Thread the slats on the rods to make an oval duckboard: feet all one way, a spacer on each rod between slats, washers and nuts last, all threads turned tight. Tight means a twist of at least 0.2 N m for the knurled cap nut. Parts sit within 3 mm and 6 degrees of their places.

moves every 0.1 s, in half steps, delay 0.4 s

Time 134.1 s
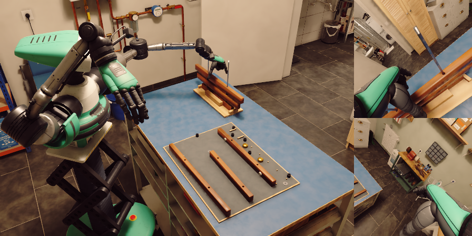C536 R460632439499600501570501429096t515488623i521606624m504606625r487607622l472604602e384640435 L543733673500600500409500458067t515509624i515398625m506457575r490460567l479461560e436685664

L449480438494498500500t500487500i500513500e465498513
L475498431494498500500t500489500i500512500e490502504
L499508424493498499500t500490500i500512500e511500497
L522524415490498499500t500491500i500511500e537506488
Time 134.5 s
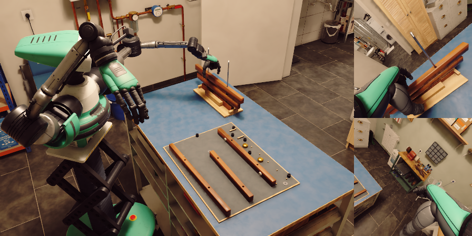C536 R459632439499600501570501429096t515488623i521606624m504606625r487607622l472604602e384640436 L531727665501600500410501457044t515494625i515414625m506457575r490460567l479461560e424683668

L538530411489496497500t500491500i500505500
L547536406487496496500t500501500
L550536406489496494500t500496499i500507499m500500499r500500498l500500499
L549538408489496494500t500498500i500502500m500499500r500500499l499500500
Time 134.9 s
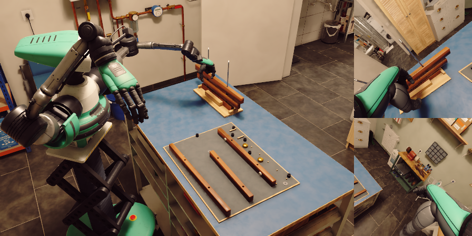C536 R459632439499600501570501429096t515488623i521606624m504606625r487607622l472604602e384640436 L530729649502600495410500456023t515481625i515430625m506457575r490460567l479461560e425683668

L549536408490496493500t500496499i500502499l499500500e565510463
L549536408490494493500t500491498i501507498m500500498r500499499l500500499
L549534408490494493500t500499500i499500500m499500500r500500501l501500500
L549540408490496496500t500495499i500504499m500500499r500500499l501500499
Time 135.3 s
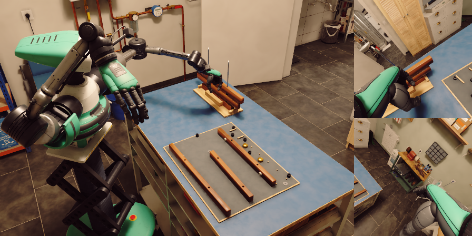C536 R460632439499600501570501429096t515488623i521606624m504606625r487607622l472604602e384640436 L540736630506599487412499453015t515476624i515435625m506457574r490460566l479461559e439687662

L552536408490496493500t501491498i501509498m500500497r500500497l501500497
L549536408490496493500t500502501i500496501m500500501r500500501l500500501
L547538409490496493500i499493502r500500502
L545544415490496493500t499507502m500500502r500500502l500500502e545524435
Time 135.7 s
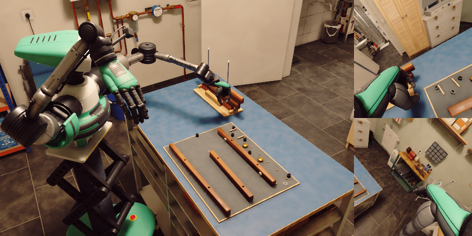C536 R459632439499600501570501429096t515488623i521606624m504606625r487607622l472604602e384640435 L551744610510598481414499450010t515472624i515437624m506456573r490460566l479461559e452690652

L540548425490494493500m500500501e538522436
L533554440490494493500e529524445
L527554453491496494500
L517542469494498494500
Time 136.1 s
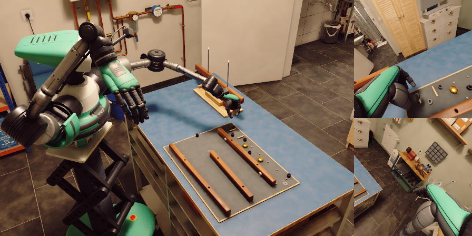C536 R459632439499600501570501429096t515488623i521606624m504606625r487607622l472604602e384640435 L561753591515596474415499447012t515473624i515434625m506456574r490460566l479461560e463695639

L510520482
L504508493
hold
hold
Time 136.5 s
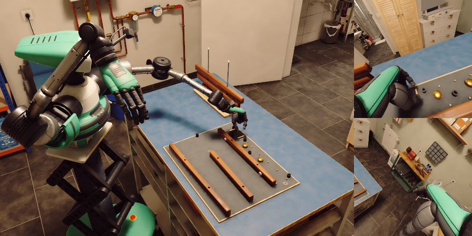C536 R460632439499600501570501429096t515488623i521606624m504606625r487607622l472604602e384640436 L567763581519593470416499445014t515474625i515434625m506456575r490460566l479461560e468700629

hold
hold
L506510497
L511520494499498499500
L516536493
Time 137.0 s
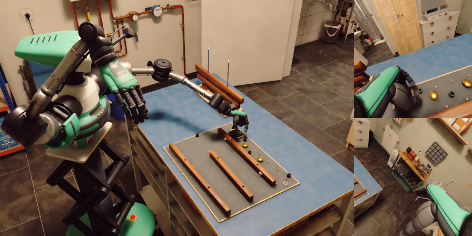C536 R459632439499600501570501429096t515488623i521606624m504606625r487607622l472604602e384640436 L568764580520593469417500445014t515474625i515434625m506456575r490460566l479461560e468700627

L518542493
L513538496
L506524497
L500512500
hold
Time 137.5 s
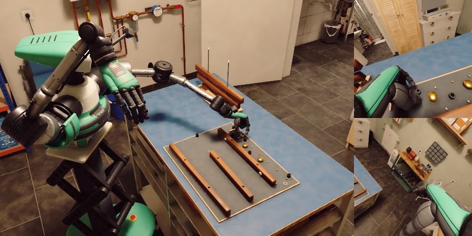C536 R459632439499600501570501429096t515488623i521606624m504606625r487607622l472604602e384640436 L570769579521593469417500444014t515474625i515434625m506456575r490460566l479461560e469704622

hold
hold
hold
hold
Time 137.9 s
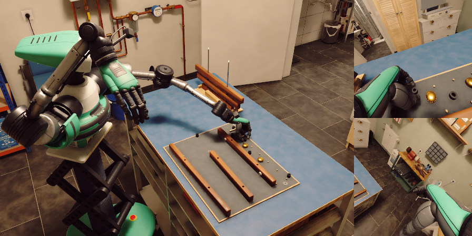C536 R460632439499600501570501429096t515488623i521606624m504606625r487607622l472604602e384640436 L572774578521593469417500444014t515474625i515434625m506456575r490460566l479461560e470705620

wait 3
Lt500494500i500505500
hold
Lt500494500i500506500
Lt500495500i501506500
Lt500495500i501506500
Lt500497499i500503499
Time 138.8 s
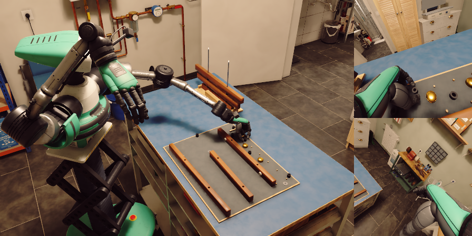C536 R459632439499600501570501429096t515488623i521606624m504606625r487607622l472604602e384640436 L572774578521593469417500444008t515469625i515437626m506456575r490460566l479461560e470705620

Lt501493497i501507497m500500497r500500498l500500498
Li501507497r500500497l501500497
Lt501491498i502509498m500500497r500500497
Li501508498m500500497r500500497l501499497
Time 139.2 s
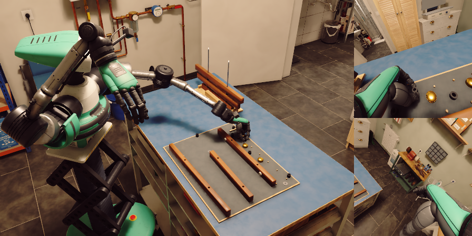C536 R459632439499600501570501429096t515488623i521606624m504606625r487607622l472604602e384640436 L572774578521593469417500444004t515467625i516440626m506456575r490460566l479461560e470705620

Lm500500497r500500497
Lm500500497r500500497l500500498
Lt501493498i501507498m500500497r500499497l500500498
L500490503t501495498i501505498m500500497r500499499l500499499
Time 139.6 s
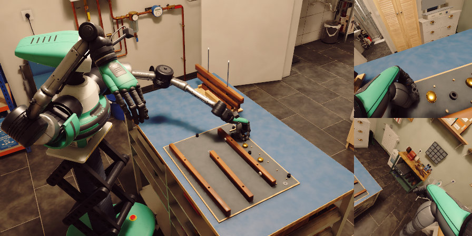C536 R460632439499600501570501429096t515488623i521606624m504606625r487607622l472604602e384640436 L572774578521593469417500444003t515466625i516441626m506456571r490460562l479461556e470705620

L499474504m500500499
L496448510500498500500
L492424517500496500500t501494499m500500501l500500501e495464537
L486410531500494500500e489456548
